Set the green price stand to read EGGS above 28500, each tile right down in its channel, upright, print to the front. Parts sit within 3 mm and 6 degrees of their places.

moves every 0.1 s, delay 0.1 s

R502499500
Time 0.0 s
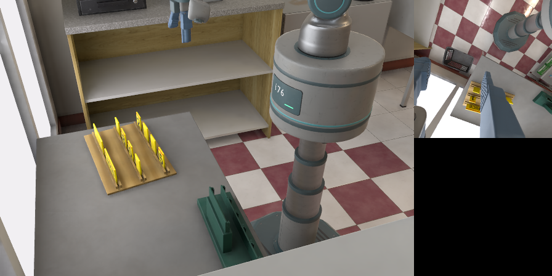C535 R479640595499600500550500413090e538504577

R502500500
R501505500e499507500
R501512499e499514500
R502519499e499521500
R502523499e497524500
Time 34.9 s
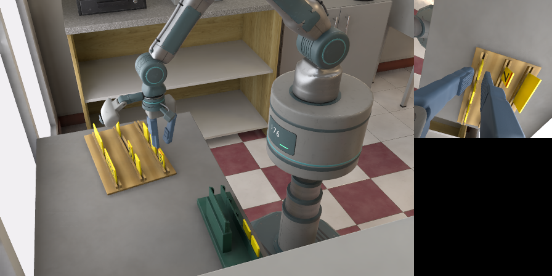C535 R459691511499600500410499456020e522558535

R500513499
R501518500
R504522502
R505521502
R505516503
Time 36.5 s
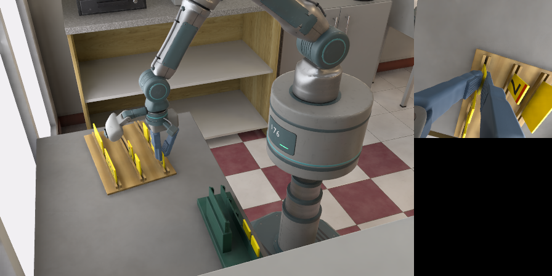C535 R461703511499600500410499457003e517564533

hold
R501490500
R501479500
R503462499500497500500
R507452496500493500500
R516454488499482503500
R525466481498471506500
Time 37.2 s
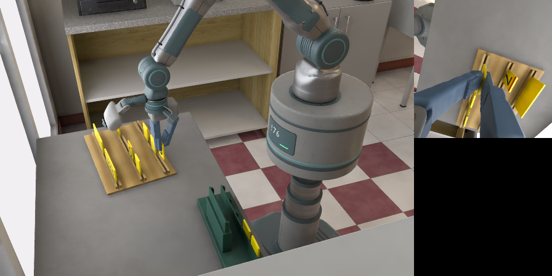C535 R462688510498600500413499451003e527554535

R534482473498460508500
R538492468498454510500
R541498465498450512500
R541499464497449513500
R540499463499449512500
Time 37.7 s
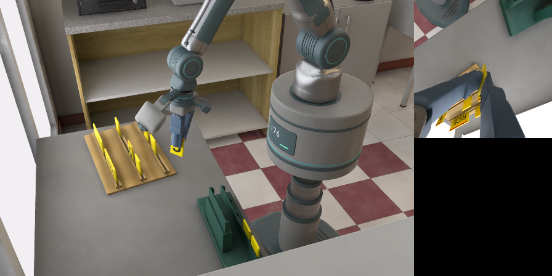C535 R480681495483598491473486405003e544544532

R539499462501449510500
R538499461503449508500
R536499460504450506500
R535499458505450504500
R534499457507449501500
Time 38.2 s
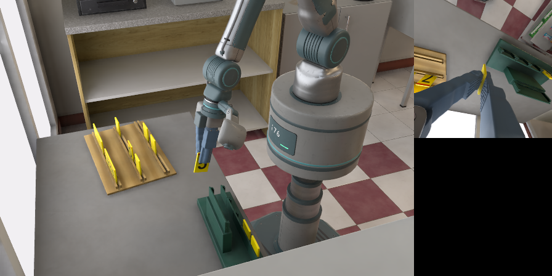C535 R498681475482596479559493420003e552543526

R533499456508449500500
R532499455508449499500
R530499456507450498500
R527501459506453498500
R522506467503462499500
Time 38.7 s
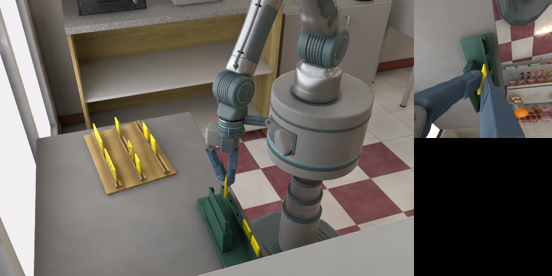C535 R514681453499599484600500495003e554548513

R516512476501473499500
R509513488499485499500
R503511496499493500500
R501506500
hold
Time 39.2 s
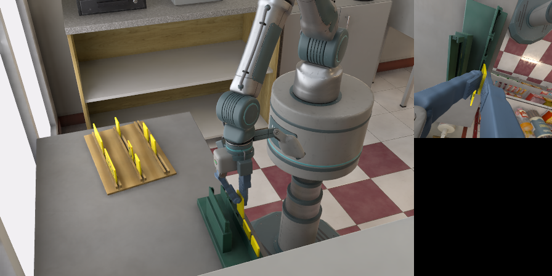C535 R519687444505599487595499530003e553554506

hold
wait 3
R500498502
R499498503
hold
hold
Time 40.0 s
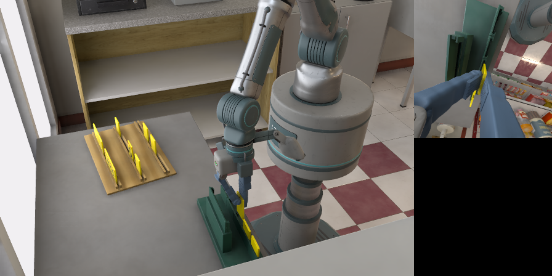C535 R519687444505599486595500530003e553553506

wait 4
R501500502
R501502502
R501504502
R500504501
R500504501
